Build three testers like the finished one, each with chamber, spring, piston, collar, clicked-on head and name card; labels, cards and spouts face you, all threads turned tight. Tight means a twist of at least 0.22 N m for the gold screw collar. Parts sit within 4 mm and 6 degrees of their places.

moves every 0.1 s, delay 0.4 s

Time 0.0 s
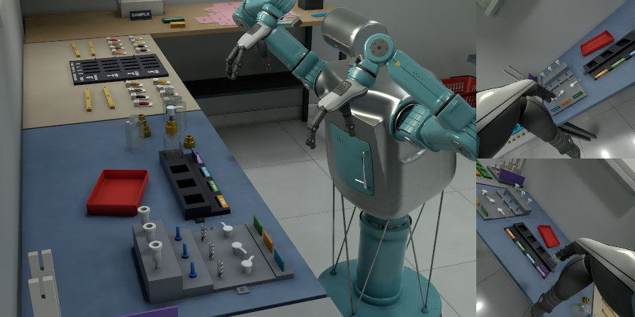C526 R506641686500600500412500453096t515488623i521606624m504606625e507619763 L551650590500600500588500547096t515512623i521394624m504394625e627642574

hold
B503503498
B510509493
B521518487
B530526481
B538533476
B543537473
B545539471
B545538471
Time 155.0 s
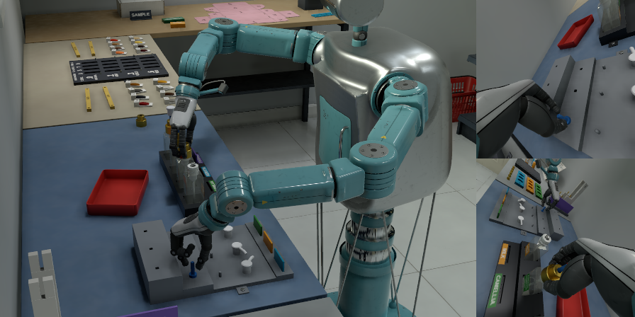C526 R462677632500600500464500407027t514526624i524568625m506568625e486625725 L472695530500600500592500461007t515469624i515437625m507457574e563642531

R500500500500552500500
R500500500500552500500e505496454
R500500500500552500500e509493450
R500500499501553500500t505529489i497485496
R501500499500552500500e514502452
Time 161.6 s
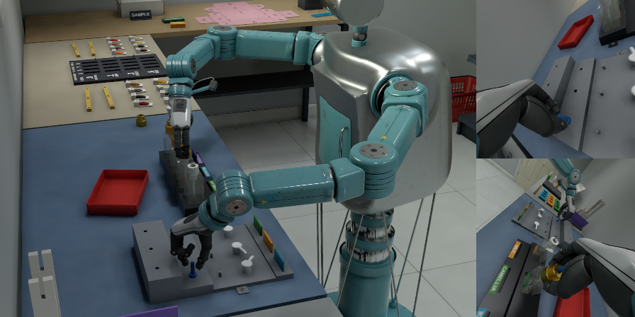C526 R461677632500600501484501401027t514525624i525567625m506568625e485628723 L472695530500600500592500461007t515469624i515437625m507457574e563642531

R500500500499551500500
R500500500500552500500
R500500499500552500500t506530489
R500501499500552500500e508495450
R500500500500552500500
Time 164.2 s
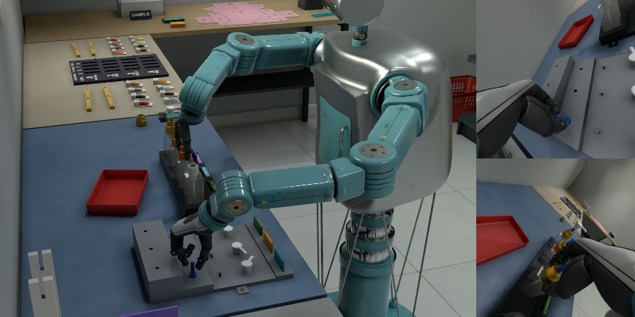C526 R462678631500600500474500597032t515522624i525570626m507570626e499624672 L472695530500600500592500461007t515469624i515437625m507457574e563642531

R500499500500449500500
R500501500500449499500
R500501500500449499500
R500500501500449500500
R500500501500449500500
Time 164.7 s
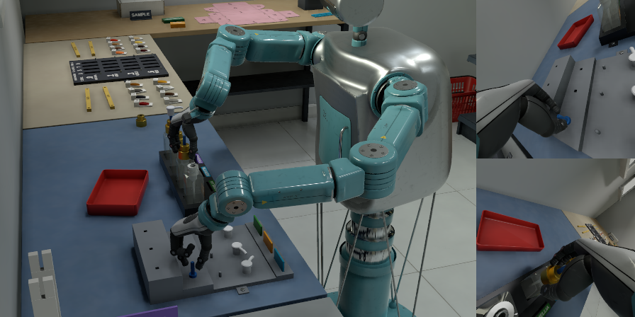C526 R462678632500600500427500568043t515517624i524576626m507576626e492620685 L472695530500600500592500460007t515469624i515437625m507457574e563642531

R500500500500449499500
R500500500500449499500
R500501500500450499500e500509533
R499500500499452499500
R499500500499454499500
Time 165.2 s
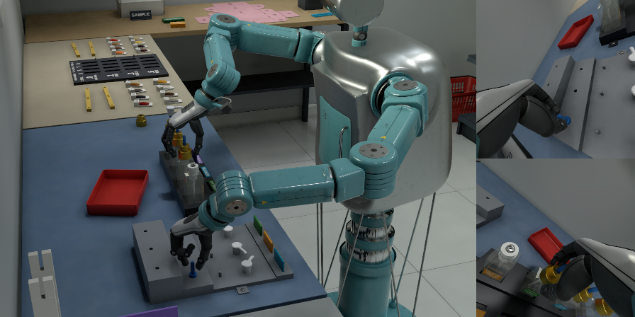C526 R462678632499600501402500481043t515517624i524576626m507576626e486619709 L472695530500600500592500461007t515469624i515437625m507457574e563642531

R499501500500456500500
R499501499500457500500
R499500499500457500500e497527485
R500500499500455500500
R500501500500451500500
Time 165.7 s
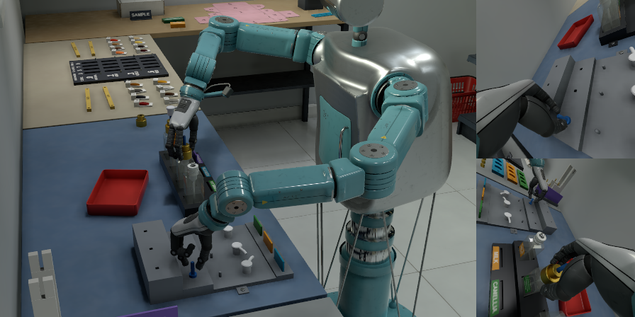C526 R462678632500600500454500411043t515517624i524576626m507576626e486624724 L472695530500600500592500461007t515469624i515437625m507457574e563642531

R500501499500450500500
R501501499500452500500
R501500499500459500500e509490446
R500499500500477501500
R499499500
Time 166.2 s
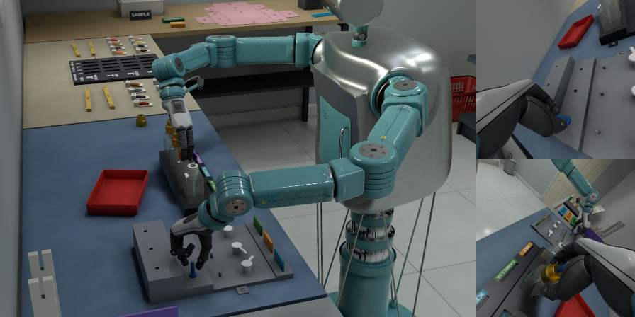C526 R461678632500600500533500406043t515517624i524576626m507576626e485636715 L472695530500600500592500461007t515469624i515437625m507457574e563642531

R499500501501499501500
hold
hold
Rt500505500i500496500m500495500
R500500500t500506500i500494500m500494500
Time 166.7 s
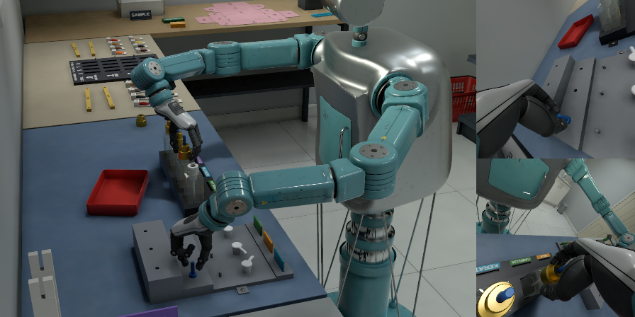C526 R462678631500600499578499438043t515517624i524576626m507576626e487634695 L472695530500600500592500461007t515469624i515437625m507457574e563642531

Rt500506500i500494500m500494500
Rt500505500i500494500m500494500
Rt500499500i500494500m500494500
Rt500502499i500498499m500498499
Rt501516496i499494498m500494497
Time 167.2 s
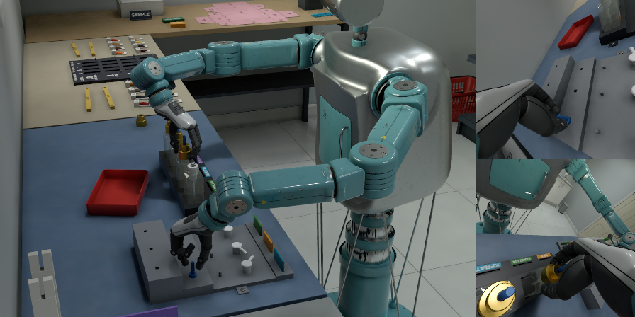C526 R462678631500600500579500438036t515521624i524572626m507572626e487634695 L472695530500600500592500461007t515469624i515437625m507457574e563642531

Rt502529492i498490497m499490496
R500500500500506500500t503532489i498486496m499487494
R500500500500523500500
R499500500500540500500t503528491i498484496m500486495
R500500501500549500500t503522493i498487496m500488496e495497557
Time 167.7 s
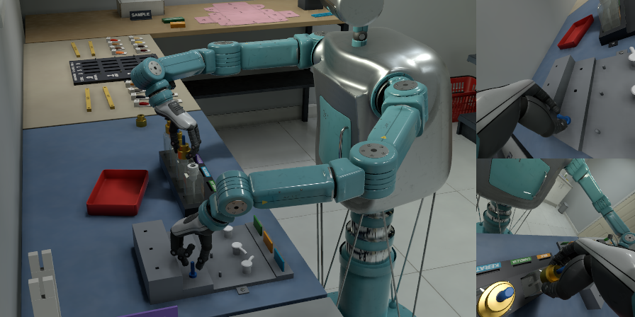C526 R462678631500600500578500438030t515523624i524568625m507567625e487634695 L472695530500600500592500461007t515469624i515437625m507457574e563642531

R500500501499552500500t503527491i498485496m500486495
R501500500499549500500t504530489i498484495m499485494e502479539
R501500500499545500500
R500500500499543500500
R500500500499542500500
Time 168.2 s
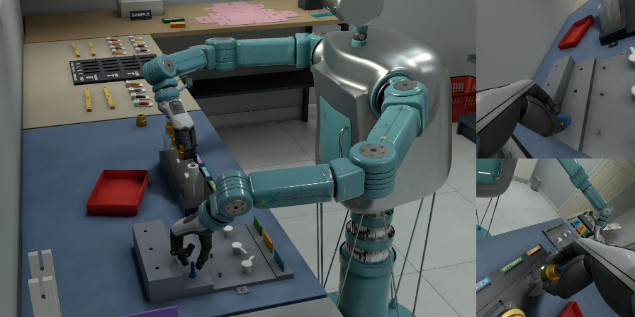C526 R461678631500600501540501408028t515525624i524568625m507568625e485634712 L472695530500600500592500461007t515469624i515437625m507457574e563642531

R501500500500542500500e501489497
R501500500500544500500
R500500500499549500500
R500500500499553500500
R500500499500555500500e502491457
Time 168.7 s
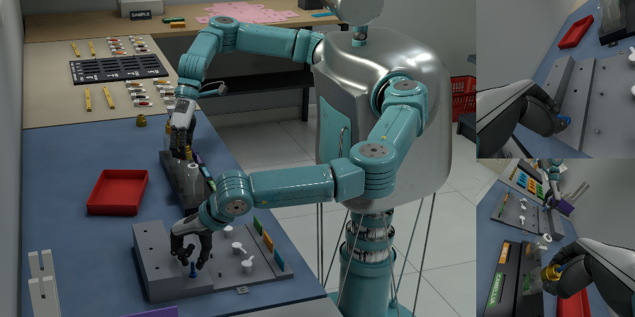C526 R462678631500600500459500409027t515525624i524568625m506567625e486623724 L472695530500600500592500461007t515469624i515437625m507457574e563642531

R499500499501556500500
R500500499501556500500
R501500500500556500500e510503448
R501500500500556500500
R500500500501556500500
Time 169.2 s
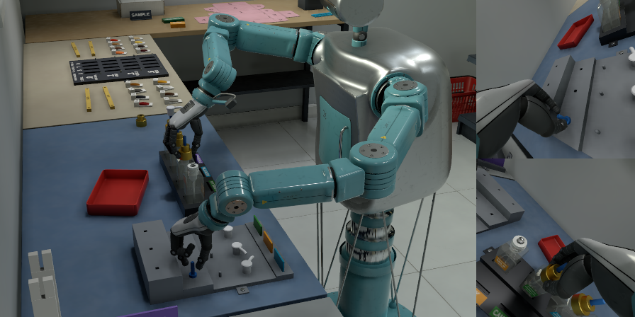C526 R462678631500600500403500474027t515525624i524568625m506567625e486619711 L472695530500600500592500461007t515469624i515437625m507457574e563642531

R501501499501555500500
R501501499501545500500t504528491m500486495e519510462
R501500500500524500500t506523493i498488497m500488496
Rt509526492i498487496m499486495
Rt511529490i497486496m499484494
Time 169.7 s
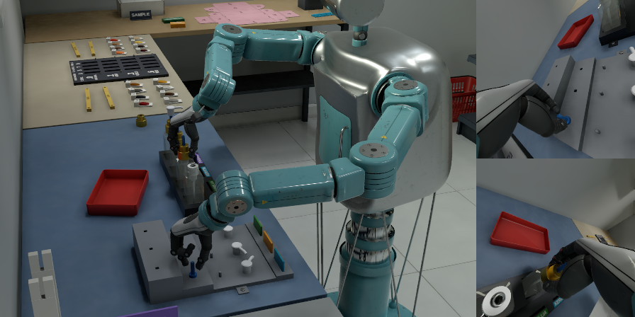C526 R462678631500600500428500569027t515525624i524568625m506567625e491622685 L472695530500600500592500461007t515469624i515437625m507457574e563641531

R500500500t511530489i497485495m499483493
Rt506517496i498492498m500491497
R500501500t500501500i500499500m500499500
Rt500499500i500501500m500501500
Rt500499500i500502500m500501500
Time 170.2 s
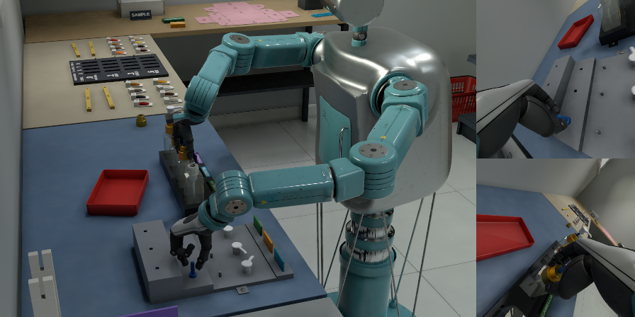C526 R462678631500600500461500592027t510526624i525567625m507568626e496625675 L472695530500600500592500461007t515469624i515437625m507457574e563642531

Rt501499500i500502500m500502500
Rt501498500i500503500m500502500
R500500500500491500500t503493500i499508500m500507500
R500499500500473500500t504494500m500506499
R500499501500458500500t504497500i499504500m500503499
R500500501500452500500e485485540
R500500501500452500500
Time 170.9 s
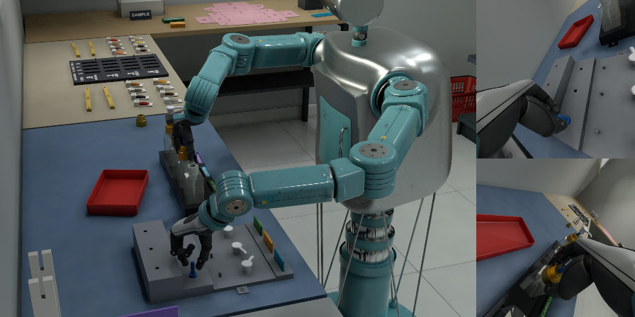C526 R462678631500600500460500592034t510522624i525571625m507572626e496625675 L472695530500600500592500461007t515469624i515437625m507457574e563642531

R500500501500452500500i500499500
R500500501500452500500e491494543
R500500500500452499500
R500500500500452499500
R499500500500452499500e497504541
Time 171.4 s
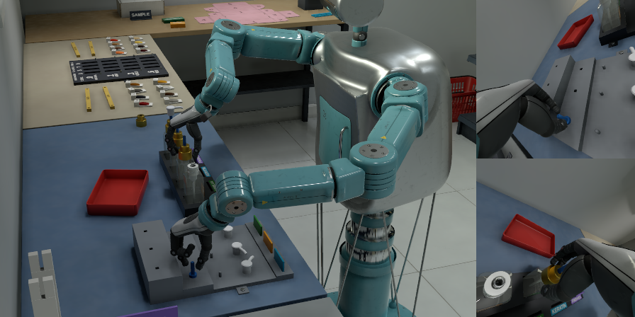C526 R462678631500600500407500537044t514517624i524576625m507577625e489619692 L472695530500600500592500461007t515469624i515437625m507457574e563642531

R499500500499461500500
R500499500499479500500
R500500500
hold
hold
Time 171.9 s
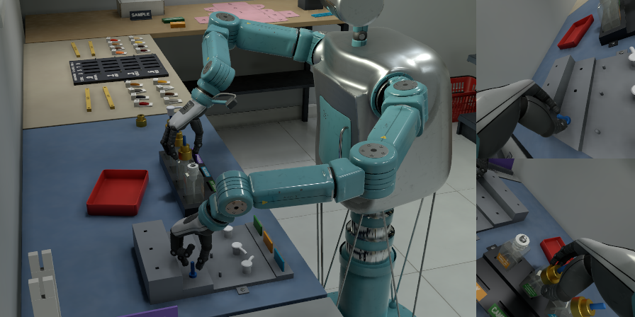C526 R462678631500600501412500452043t514517624i524576625m507577625e486619714 L472695530500600500592500461007t515469624i515437625m507457574e563642531

Rt501505500i500495500m500495500
hold
R500501500i500495500m500495500
Rt500503500i500495500m500495500
Rt500503500i500495500m500495500
Rt500498500i500494500m500495500
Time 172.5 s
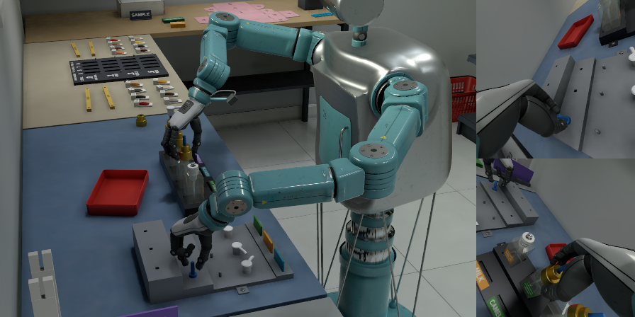C526 R462678631500600500418500443041t515519624i524574625m507575625e486620719 L472695530500600500592500461007t515469624i515437625m507457574e563642531

Rt500504499i499497499m500499499
Rt501517497i499493498m499494498
Rt503529492i498489496m499490496
Rt503531490i498486495m499487495
R500500500500507500500t503530490i498484495m499485495
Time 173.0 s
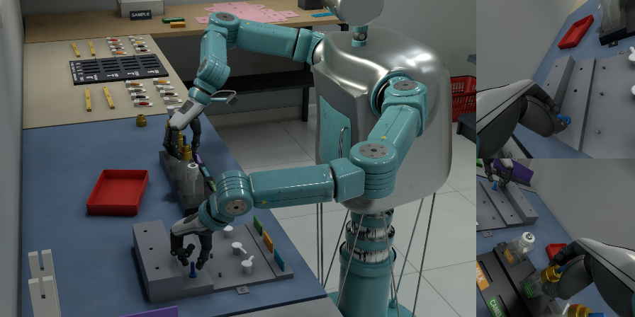C526 R462678631500600500418500443031t515521624i524567626m507568625e486620719 L472695530500600500592500461007t515469624i515437625m507457574e563642531

R500500500500520500500m500485494
R500499500500524500500
R500500500500515500500
Rt508530489
hold
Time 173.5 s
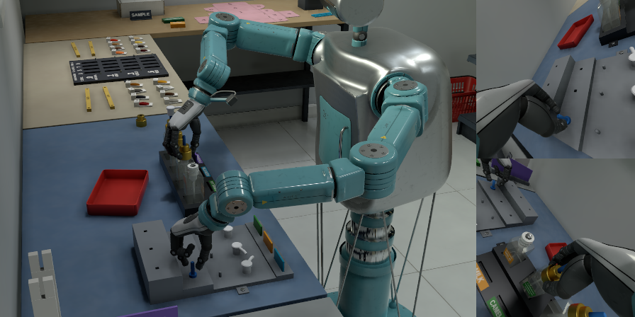C526 R462678631500600500416500446027t515525624i524567625m506567625e486620718 L472695530500600500592500461007t515469624i515437625m507457574e563642531

Rt511530489
hold
hold
hold
R500500501t512530489i496485495m498484494
